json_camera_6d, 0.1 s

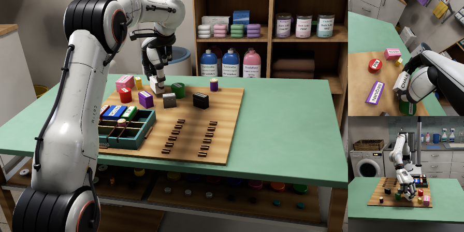R -63 -132 1292, 9 87 48, -36 -42 83, 65, tips 21 21 177, 34 108 178, 9 108 178, -14 57 91, -30 56 82. Base. Camera 559, -8 -88 -47
{"arm": {"position": [-0.063, -0.132, 1.292], "rotation": [-0.928, 0.249, -0.276, -0.361, -0.423, 0.831], "gripper": 0.065, "thumb": [0.021, 0.021, 0.177], "index": [0.034, 0.108, 0.178], "middle": [0.009, 0.108, 0.178], "ring": [-0.014, 0.057, 0.091], "little": [-0.030, 0.056, 0.082]}, "base": [0.000, 0.000, 0.000]}

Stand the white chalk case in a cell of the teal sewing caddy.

{"arm": {"position": [-0.084, -0.152, 1.262], "rotation": [-0.948, 0.224, -0.227, -0.306, -0.435, 0.847], "gripper": 0.050, "thumb": [0.022, 0.036, 0.175], "index": [0.033, 0.100, 0.177], "middle": [0.009, 0.100, 0.176], "ring": [-0.014, 0.057, 0.088], "little": [-0.029, 0.057, 0.078]}, "base": [0.000, 0.000, 0.000]}
